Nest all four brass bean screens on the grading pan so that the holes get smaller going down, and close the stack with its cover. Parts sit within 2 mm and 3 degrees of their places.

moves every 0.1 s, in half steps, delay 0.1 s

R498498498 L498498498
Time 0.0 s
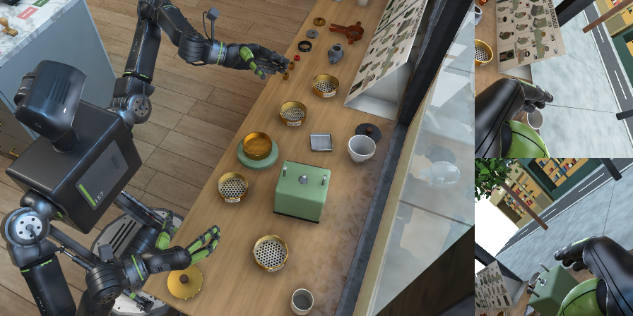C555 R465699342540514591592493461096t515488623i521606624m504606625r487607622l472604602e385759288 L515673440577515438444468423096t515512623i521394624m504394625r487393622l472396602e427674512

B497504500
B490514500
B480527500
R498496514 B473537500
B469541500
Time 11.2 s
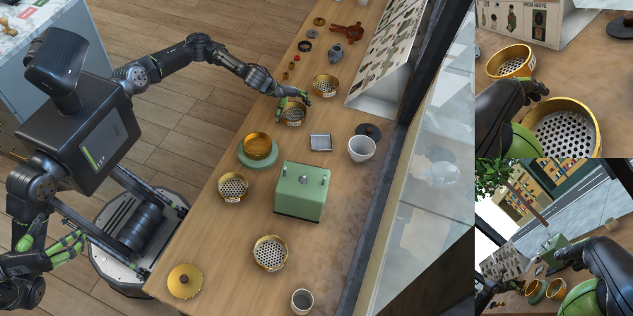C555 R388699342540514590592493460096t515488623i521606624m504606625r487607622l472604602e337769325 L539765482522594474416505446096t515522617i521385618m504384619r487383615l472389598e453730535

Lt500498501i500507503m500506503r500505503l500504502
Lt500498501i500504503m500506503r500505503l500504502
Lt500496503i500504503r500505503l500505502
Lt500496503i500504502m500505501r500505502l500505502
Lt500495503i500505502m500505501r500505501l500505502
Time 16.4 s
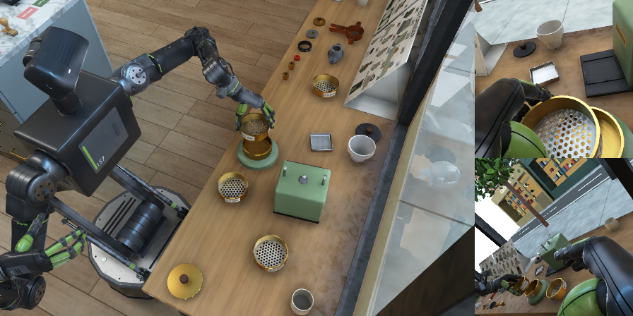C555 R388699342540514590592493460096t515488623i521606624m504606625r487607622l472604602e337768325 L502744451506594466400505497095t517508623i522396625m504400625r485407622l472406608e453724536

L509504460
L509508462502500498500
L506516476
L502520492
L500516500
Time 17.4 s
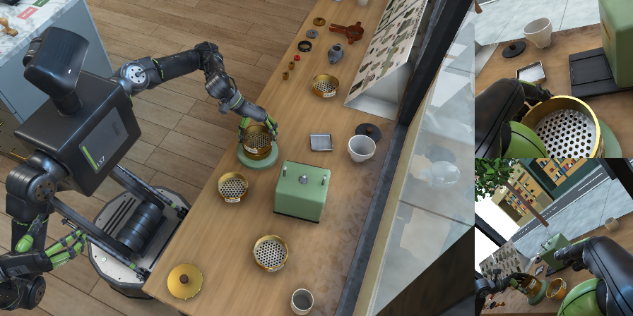C555 R388699342540514591592493460096t515488623i521606624m504606625r487607622l472604602e337768325 L504750442507595469400506497095t517508623i522396625m504400625r485407622l472406608e460734527

L500508500
L500508500
hold
hold
L500502500
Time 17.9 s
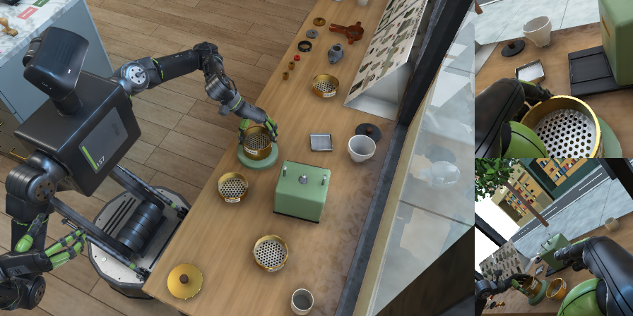C555 R388699342540514591592493460096t515488623i521606624m504606625r487607622l472604602e337768325 L504752442507595469400507497095t517508623i522396624m504399625r485407622l472406608e459734527

hold
L500504500t496487500i499511502m500512500r502509500
Lt499496500i500504501m500504500r501503500l500499500
Lt500501500i500499500m500499500r500499500
Lt500504500i500498500m500497500r500497500l500497499
L500502500t500505500i500496499m500495500r500495500l500496498
Lt499513495i499487493m500487495r501479495l500483490
Lt498513493i498488492m500489495r501481495
Lt497511493i498488491r502486496
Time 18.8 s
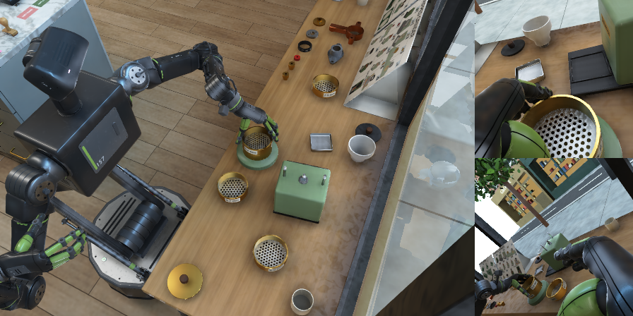C555 R388699342540514591592493460096t515488623i521606624m504606625r487607622l472604602e337768325 L504752442507595469400506497096t517519620i523386621m504390623r486393620l472397603e459734528

Lt498502498i499499498
Lt499497501i500505502r501500500
Lt500495502i500507504
Lt500496501
Li500502501
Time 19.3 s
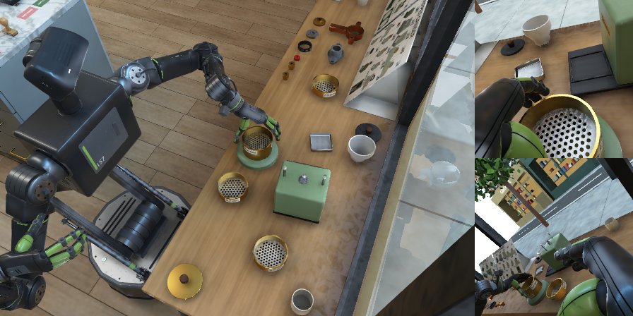C555 R388699342540514591592493460096t515488623i521606624m504606625r487607622l472604602e337768325 L504753442507595469400506497096t515522618i521386619m503385620r487385617l472388597e459734528

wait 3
L500496500
L500484500
L500468498
L498452490
L496440476
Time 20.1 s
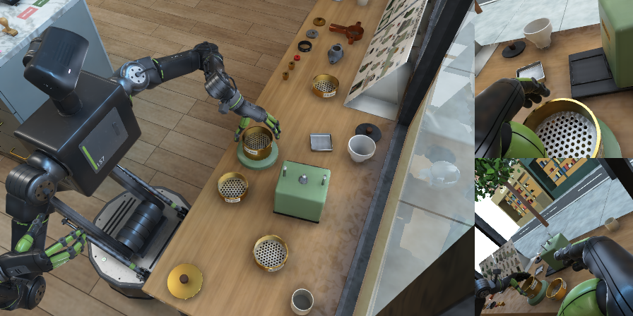C555 R388699342540514591592493460096t515488623i521606624m504606625r487607622l472604602e337768325 L504749442507595468400506497096t515520619i521386619m503385620r487385617l472388597e460734526

L489442448500504500500e551498433
L483450422500508502500
L479460408500510502500
L475466404500510500500e549474411
L475472404498512500500e539452427
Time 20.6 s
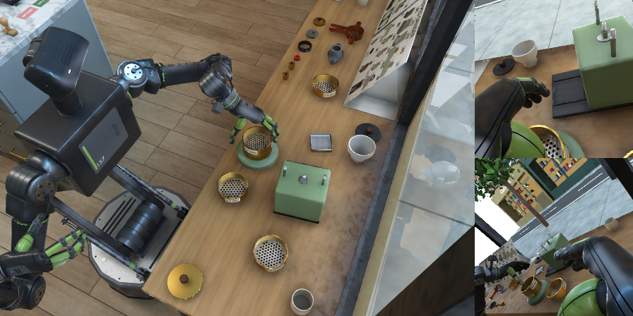C555 R388699342540514591592493460096t515488623i521606624m504606625r487607622l472604602e337768325 L500735426505595468400506502096t515520619i521386619m503385620r487385617l472388597e474734506

L475476404498512500500e531458424
L473482402498512500500e525462422
L473486402498512500500e519470420
L475490402498512502500e511484414
L477496402498512502500e505494414
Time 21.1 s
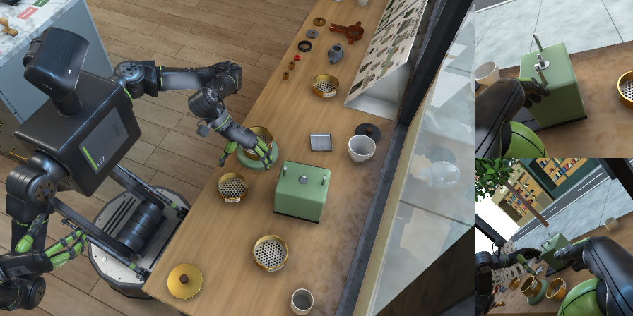C555 R388699342540514591592493460096t515488623i521606624m504606625r487607622l472604602e337769325 L493730399501594467401506513096t515520619i521386619m503385620r487385617l472388597e482723484

L487504402496514500500e499500422
L501514404496512500500e495506430
L521524410496512500500e493504442
L541534419498512500500e491510450
R500498504 L557538427498510500500
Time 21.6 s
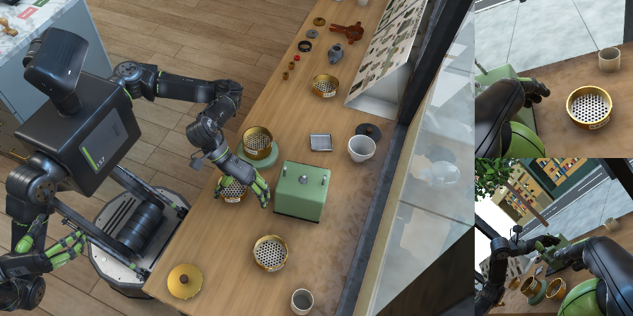C555 R388699342540514591592493460096t515488623i521606624m504606625r487607622l472604602e337769325 L492733372496594466403505525096t515520619i521386619m504385620r487385617l472388597e482722463

L563542435496508500500
L563546443496506498500
L557548451498506498500
L545548463
L532546474
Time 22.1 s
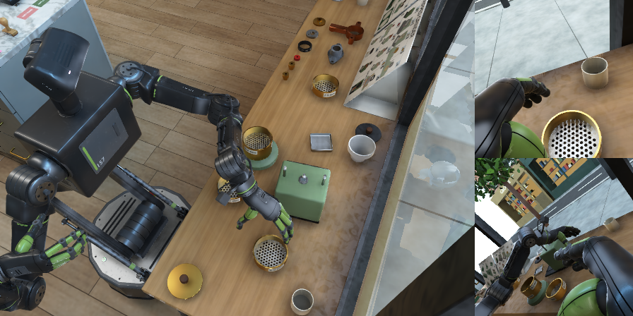C555 R388699342540514590592494460096t515488623i521606624m504606625r487607622l472604602e337769325 L507744353493594466406504533096t515520619i521386619m504385620r487385617l472388597e478725451

L520542486
L512534496
L504516500
L500504502
hold
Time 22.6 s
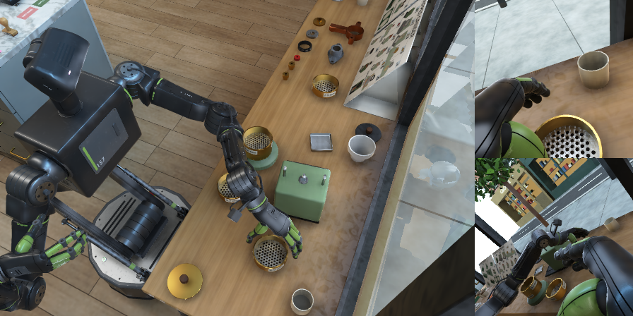C555 R388699342540514591592494460096t515488623i521606624m504606625r487607622l472604602e337769325 L512754349493594466406505533096t515520619i521386619m504385620r487385617l472388597e476729447

L500498504
hold
hold
L500496504
L500496506
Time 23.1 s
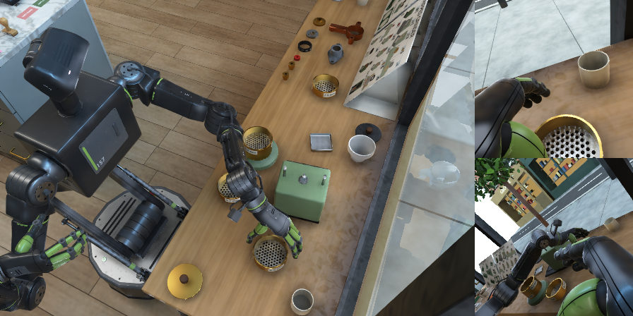C555 R388699342540514591592494460096t515488623i521606624m504606625r487607622l472604602e337769325 L512755349493594465406505533096t515520619i521386619m504385620r487385617l472388597e476729447

hold
hold
hold
L498514502
L496530500498500500500e498514506
L496538502e498516506
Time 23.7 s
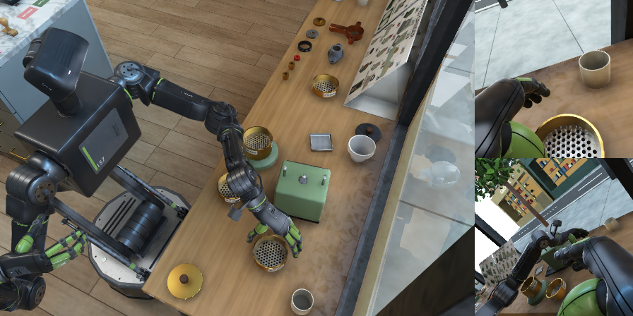C555 R388699342540514591592493460096t515488623i521606624m504606625r487607622l472604602e337769325 L512756349493594465406505533096t515520619i521386619m504385620r487385617l472388597e476730448

L498536502
L498530502
L498522502
hold
hold
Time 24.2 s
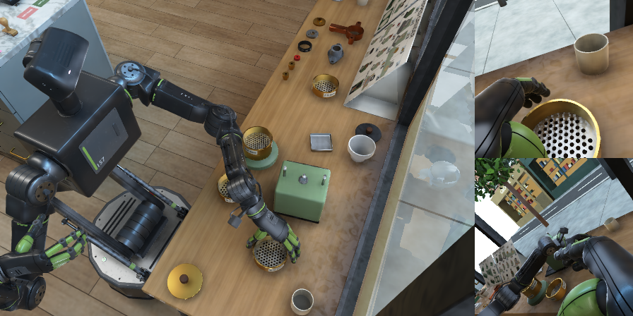C555 R388699342540514591592494460096t515488623i521606624m504606625r487607622l472604602e337769325 L512765349493593465406505533096t515520619i521386619m504385620r487385617l472388597e475734449

L500498502
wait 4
L498496502
hold
hold
hold
Lt500497502i500503502m500505503r500505503l500510507
hold
Lt500495503i500503503r500505503
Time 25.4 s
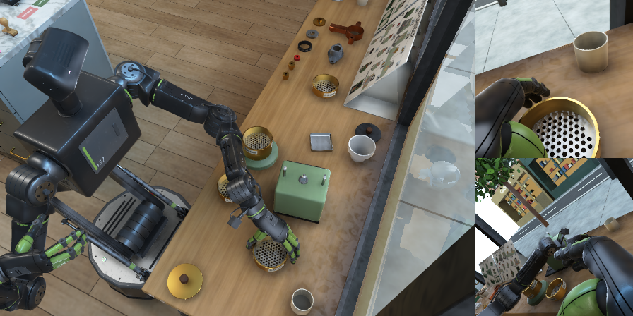C555 R388699342540514591592494460096t515488623i521606624m504606625r487607622l472604602e337769325 L512765349493593465406505533096t515520619i521387620m504386621r488386618l472390598e475735449

Lt500495503i500504503m500505503r500505502
Lt500495502i500506503m500505502r500505502l500503502
Lt500501499i500509503r500505501l500503502
Li500503501m500505500r500506500l500504502
Lm500506500r500505500l500504502
